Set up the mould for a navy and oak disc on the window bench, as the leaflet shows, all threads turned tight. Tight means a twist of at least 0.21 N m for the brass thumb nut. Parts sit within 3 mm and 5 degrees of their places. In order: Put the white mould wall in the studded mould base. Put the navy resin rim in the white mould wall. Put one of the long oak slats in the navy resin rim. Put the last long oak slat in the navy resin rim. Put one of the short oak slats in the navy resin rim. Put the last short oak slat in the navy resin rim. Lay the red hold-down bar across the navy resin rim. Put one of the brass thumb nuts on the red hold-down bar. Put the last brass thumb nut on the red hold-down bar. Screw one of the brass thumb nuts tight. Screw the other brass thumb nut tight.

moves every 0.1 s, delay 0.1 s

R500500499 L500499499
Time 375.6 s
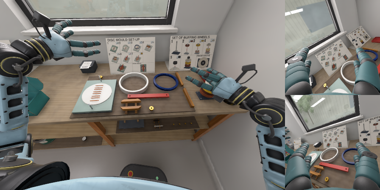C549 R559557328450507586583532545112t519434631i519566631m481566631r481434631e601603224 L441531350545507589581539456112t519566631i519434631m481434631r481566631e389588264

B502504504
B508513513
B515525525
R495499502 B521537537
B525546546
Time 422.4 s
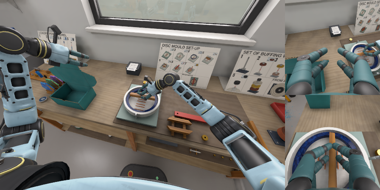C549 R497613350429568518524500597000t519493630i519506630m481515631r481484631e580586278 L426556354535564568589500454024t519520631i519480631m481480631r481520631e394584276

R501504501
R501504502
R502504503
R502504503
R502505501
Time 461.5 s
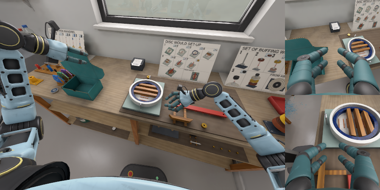C549 R537610328433572518525500597030t519477631i519523631m481523631r481477631e608588251 L426553355535564568589500454024t519520631i519480631m481480631r481520631e394582277

R510500490
R521502482500500499500
R532504471
R538504466
R536504467499500499500
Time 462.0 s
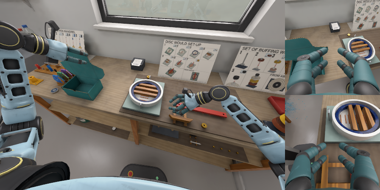C549 R544611322433572518526499597030t519477631i519523631m481523631r481477631e612586246 L426553354535564568589500454024t519520631i519480631m481480631r481520631e394582277

R530503473
R519502483
hold
hold
hold
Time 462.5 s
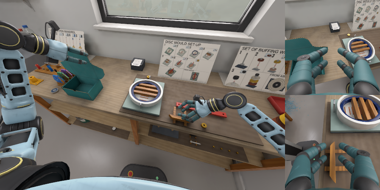C549 R553612314434573518526500597030t519477631i519523631m481523631r481477631e619579234 L426553355535564568589500454024t519520631i519480631m481480631r481520631e394582278

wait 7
R500500499
hold
hold
R500510499
R500519499
R500524499
R500522499
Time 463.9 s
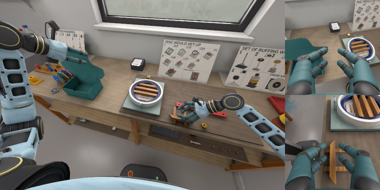C549 R554616314434573517525500597030t519477631i519523631m481523631r481477631e619580234 L426553355535564568589500454024t519520631i519480631m481480631r481520631e394582278

R501519498
R500516498
R500510499
R500505499
hold
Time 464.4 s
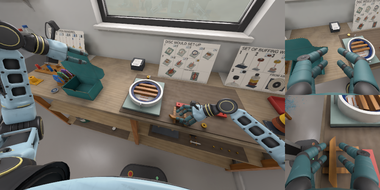C549 R554623314434573517525500597030t519477631i519523631m481523631r481477631e617582233 L426553355535564568589500454024t519520631i519480631m481480631r481520631e394582278

Rt500505500i500496500m500495500r500505500
hold
Ri500496500r500505500
Rt500505500i500496500m500495500r500505500
Rt500505500i500496500m500495500r500505500
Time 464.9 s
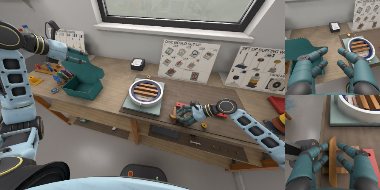C549 R554623314434573517525500597021t519482631i519519631m481518631r481481631e617582233 L426553355535564568589500454024t519520631i519480631m481480631r481520631e394582278

Ri500496500m500495500r500505500
Rt500505500i500496500m500500499r500501500
Rt500505500i500496500m500500499
Rt500505500i500496500r500500499
Rt500505500i500496500
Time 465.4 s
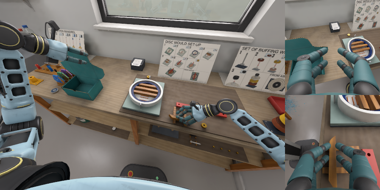C549 R554623314434573517525500597008t519489631i519514631m481517631r481483632e617582233 L426553355535564568589500454024t519520631i519480631m481480631r481520631e394582278

Rt500505500i500496500m500501500
Rt500505500i500496500
Rt500503500i500498500
Rt500505497i500492497m500490497r500510497
Rt500514492i500479489m500476490r500524490
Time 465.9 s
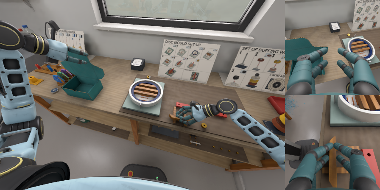C549 R554623314434573517525500597000t518495631i519510631m481518631r481483631e617582233 L426553355535564568589500454024t519520631i519480631m481480631r481520631e394582278

Rt500521486i500468478m500465480r500535480
Rt500516491i500475485m500472486r500527486
Rt500509495i500485492m500481492r500518492
Rt500502499i500495497m500491497r500508497
Rt500498500i500500499m500496499r500503499
Rr500504499
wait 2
Rt500509495i500486493m500482492r500519492
Rt500518489i500473483m500469483r500531482
Rt500519488i500471480m500466480r500534479
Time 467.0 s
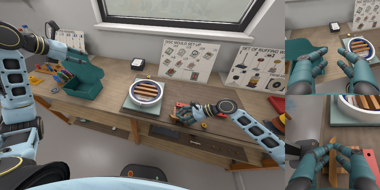C549 R554623314434573517525500597000t519496629i519508629m481516631r481486631e617582233 L426553355535564568589500454024t519520631i519480631m481480631r481520631e394582278

Rt500512493i500480488m500474487r500525487
Rt500505497i500490494m500483493r500516493
Rt500499501i500500499m500493498r500506498
Rt500497501i500503501m500496499r500504499
Rt500497501
hold
Rt500509496i500487493m500482492r500518492
Rt500518489i500473483m500469482r500531482
Rt500522486i500469478m500463477r500537476
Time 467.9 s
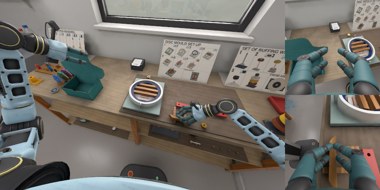C549 R554623314434573517525500597000t519496629i519507628m481515631r481486631e617582233 L426553355535564568589500454024t519520631i519480631m481480631r481520631e394582278

Rt500515491i500478486m500470484r500529483
Rt500508496i500486493m500479491r500521490
Rt500501500i500496498m500489496r500511496
Rt500496502i500504502m500496499r500504499
Ri500504501
Rt500497501
Rt500504498i500495498m500489496r500511496
Rt500514493i500480489m500475488r500525488
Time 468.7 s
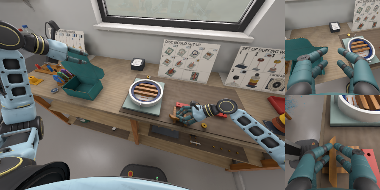C549 R554623314434573517525500597001t519493630i519510629m481516631r481485631e617582233 L426553355535564568589500454024t519520631i519480631m481480631r481520631e394582278

Rt500522486i500468478m500463477r500536477
Rt500518489i500473482m500466480r500534479
Rt500511494i500482490m500475487r500525487
Rt500504498i500491496m500484493r500516493
Rt500498501i500501501m500494498r500506498
Rt500496502i500504502m500496499r500504499
Ri500504501
R500497499r500505498
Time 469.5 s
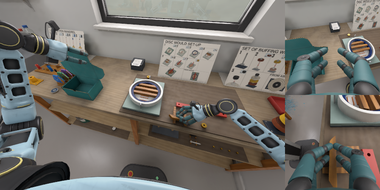C549 R554623314434573517525500597000t519493629i519509629m481516631r481485631e617582233 L426553355535564568589500454024t519520631i519480631m481480631r481520631e394582278

R499483500t500509495i500487493m500481492r500518492
R496466502t500518489i500473483m500469482r500531482
R484455510t500522486i500469478m500463476r500537476
R469454520t500515491i500478486m500470483r500530483
R453466530t500508496i500487493m500479490r500521490
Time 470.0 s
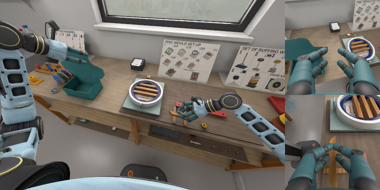C549 R551613316434573518526500597000t519496628i519506627m481514630r481486631e618581235 L426553355535564568589500454024t519520631i519480631m481480631r481520631e394582278

R442480537t500501500i500497499m500489496r500512496
R437492541t500496502i500504502m500497499r500504499
R434497542i500504502m500496499
R434498542
R434499542t500504499i500495498m500489496r500511496
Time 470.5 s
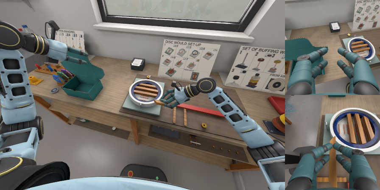C549 R528606332434573516525501597000t519493629i519509629m481516631r481485631e604588257 L426553355535564568589500454024t519520631i519480631m481480631r481520631e394582277

R434500541t500514493i500480489m500475488r500525487
R437503540t500522486i500469478m500463477r500536476
R448509532t500518488i500474482m500466479r500534479
R463516523t500511494i500483490m500474487r500525487
R479515513t500504498i500492496m500484493r500516493
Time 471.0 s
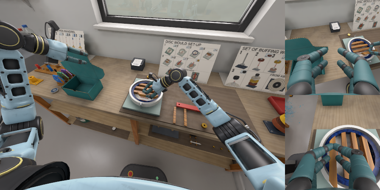C549 R503608348434573516525501597000t519497628i519506627m481515631r481486631e582587276 L426553354535564568589500454024t519520631i519480631m481480631r481520631e394582277

Rt500498501i500502501m500493498r500506498
Rt500496502i500505502m500496499r500504499
hold
hold
Rt500509496i500487494m500481492r500518492
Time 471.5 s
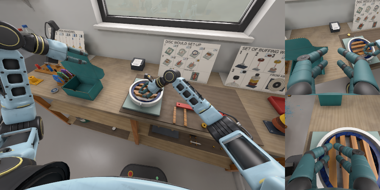C549 R499611351434573517525500597002t519492630i519510629m481516631r481485631e577587278 L426553354535564568589500454024t519520631i519480631m481480631r481520631e394582277

Rt500519489i500473483m500469482r500531482
Rt500522486i500468478m500463476r500537476
Rt500515491i500478486m500470483r500530483
Rt500508496i500487493m500479490r500521490
Rt500501500i500497499m500489496r500512496
Rt500496502i500505502m500497499r500504499
Rm500496499
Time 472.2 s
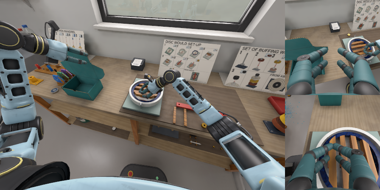C549 R499611351434573517525500597000t519495629i519507628m481515631r481485631e577587278 L426553354535564568589500454024t519520631i519480631m481480631r481520631e394582277

hold
Rt500504498i500495498m500489496r500511496
Rt500514492i500480489m500475487r500525487
Rt500522486i500468478m500463477r500536476
Rt500518489i500474482m500466480r500534479
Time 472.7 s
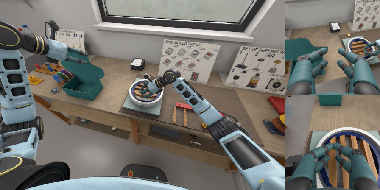C549 R499611351434573517525500597000t519496628i519507628m481515631r481486631e577587278 L426553354535564568589500454024t519520631i519480631m481480631r481520631e394582277

Rt500511494i500483490m500475487r500525487
Rt500505498i500492496m500484493r500516493
Rt500498501i500502501m500493498r500506498
Rt500496502i500504502m500496499r500504499
Ri500504502
hold
Rt500510495i500486493m500480491r500520491
Rt500519488i500473482m500468481r500532481
Rt500522486i500469478m500463476r500537476
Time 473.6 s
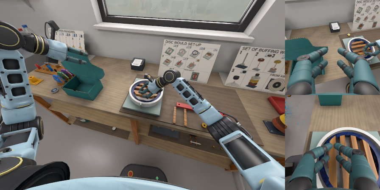C549 R499611351434573517525500597000t519494629i519509629m481516631r481485631e577587278 L426553354535564568589500454024t519520631i519480631m481480631r481520631e394582277

Rt500516490i500475483m500467481r500533480
R501501499t500510495i500484491m500476488r500524488
R501502499t500503499i500493497m500485494r500515494
R500504499t500497502i500503501m500495498r500505498
R500505499t500496502i500505502m500496499r500504499
R500505499
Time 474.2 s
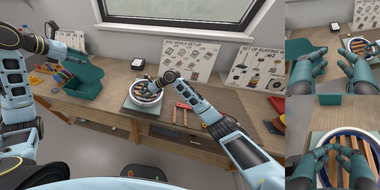C549 R499612351434573517525500597000t519495629i519507628m481515631r481485631e577587278 L426553354535564568589500454024t519520631i519480631m481480631r481520631e394582277

R501505499t500504498i500494497m500488495r500513495
R501504499t500515492i500479488m500474487r500527486
R501504498t500523486i500468478m500463477r500537476
R501504497t500517490i500475484m500467481r500533480
R500504497t500510494i500484491m500475488r500524487
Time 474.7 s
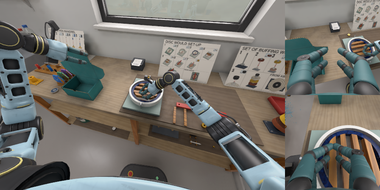C549 R499614351434573517525500597000t519496628i519506627m481515630r481486631e576588278 L426553354535564568589500454024t519520631i519480631m481480631r481520631e394582277

R500504496t500504498i500493497m500485494r500515493
R500505497t500497501i500503501m500495498r500505498
R501505497t500496502i500505502m500496499r500504499
R501506498
R501506499t500503498i500495497m500488495r500513495
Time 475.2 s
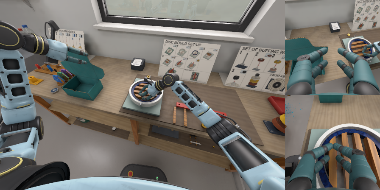C549 R499616350434573517525500597000t519494629i519509628m481516631r481485631e576589277 L426553354535564568589500454024t519520631i519480631m481480631r481520631e394582277

R501505499t500514492i500480488m500474487r500527486
Rt500522486i500469478m500463477r500537476
Rt500517490i500476484m500467481r500533480
Rt500510495i500485492m500475488r500524488
Rt500503499i500494498m500485494r500515494
Rt500497502i500504502m500494498r500505498
Rt500496502i500505503m500496499r500504499
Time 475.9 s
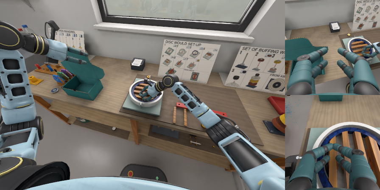C549 R499618350434573517525500597000t519495628i519507627m481515631r481486631e576590277 L426553354535564568589500454024t519520631i519480631m481480631r481520631e394582277

Ri500505502
Rt500504498i500495497m500487495r500512495
Rt500515492i500479488m500473487r500526487
Rt500523486i500468478m500463477r500537476
Rt500517490i500475484m500467481r500533481
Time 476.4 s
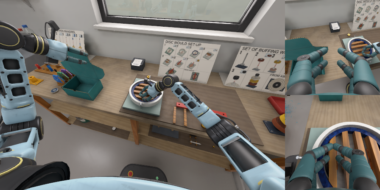C549 R499618350434573517525500597000t519496628i519507627m481515631r481486631e576590277 L426553354535564568589500454024t519520631i519480631m481480631r481520631e394582277

Rt500510495i500484491m500476488r500524488
Rt500504498i500494497m500485493r500515493
Rt500497501i500503501m500494498r500505498
Rt500496502i500505502m500496499r500504499
hold
Rt500501500i500499500m500492497r500508497
Rt500512494i500484492m500477490r500522490
Rt500521487i500471481m500465479r500534479
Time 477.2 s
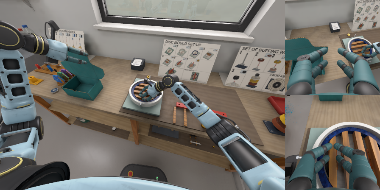C549 R499618350434573517525500597000t519493629i519510628m481516631r481485631e576590277 L426553354535564568589500454024t519520631i519480631m481480631r481520631e394582277

Ri500472481m500465478r500535478
Rt500512493i500482489m500473486r500527486
Rt500505497i500491495m500482492r500518492
Rt500499501i500501500m500492497r500509497
Rt500496502i500505502m500496499r500504499
Rt500496502i500505502
Rt500499500i500501500m500492497r500508497
Rt500511494i500484491m500477489r500522489
Rt500521487i500471481m500465479r500534479
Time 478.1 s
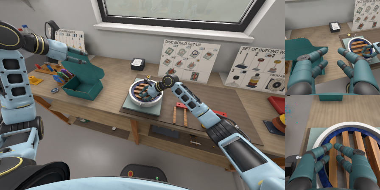C549 R499618350434573517525500597002t519492630i519511628m481516631r481485631e576590277 L426553354535564568589500454024t519520631i519480631m481480631r481520631e394582277

Rt500520487i500471480m500463477r500536476
Rt500514491i500478486m500469482r500531482
Rt500508496i500487493m500478489r500523489
Rt500502500i500496499m500487495r500513495
Rt500496502i500506503m500496499r500504499
Rt500496502m500496499
hold
Rt500505498i500493497m500486495r500514495
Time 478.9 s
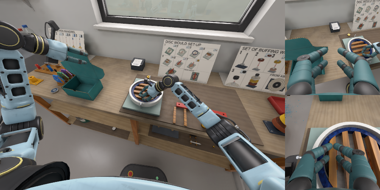C549 R499618350434573517525500597002t519492629i519510629m481516631r481485631e576590277 L426553354535564568589500454024t519520631i519480631m481480631r481520631e394582277

Rt500516491i500477487m500472486r500528485
Rt500523486i500468478m500463477r500537476
Rt500519488i500473481m500464477r500536477
Rt500512493i500481489m500472485r500528485
Rt500506497i500490495m500481491r500519491
Rt500499501i500499500m500491497r500510497
Rt500496502i500506502m500496499r500504499
Rt500496502
hold
